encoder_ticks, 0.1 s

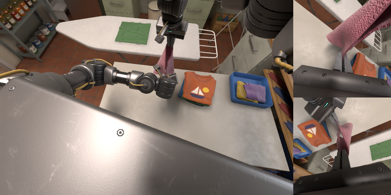R joints 105 -20 -109 58 -77 8 168, 590 90 1120, 28 -6 -96, 1 100 -6, 3. L joints 46 19 -85 107 -4 -96 122, 535 71 940, 73 13 -67, 45 -83 33, 4. Torso joints 855. Base. Camera 108 23 1530, 41 16 -90, 36 -93 0
3248,1819,813,2704,1167,2145,3961,3,2575,2259,1084,3268,2006,955,3434,4,855,0,0,2048

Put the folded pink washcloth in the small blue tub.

3251,1837,816,2734,1185,2144,3908,0,2605,2306,1036,3314,1972,1009,3421,6,855,0,0,2048
